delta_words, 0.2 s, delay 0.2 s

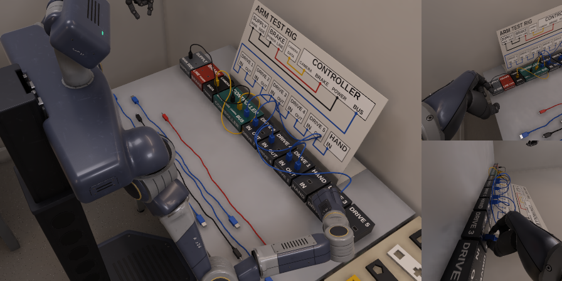R 357 1054 699, 56 66 49, -51 -18 84, 1, tips 12 38 123, 16 61 126, 7 45 63, -10 43 56, -22 42 51. L -223 805 1293, 18 94 -30, -84 0 -54, 15, tips 15 -26 124, 15 -68 126, 7 -44 74, -10 -40 66, -21 -39 59. Base. Camera 1117, 0 74 67, 100 0 0

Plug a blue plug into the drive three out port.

R right 4 down 12 near 2 tipaway 1 tipleft 1 close 1t507533483i508463479m500500500r500500500l500500500 L right 2 tipaway 0 close 1t500500500i500500500m500500500r500500500l499500499 B500500500
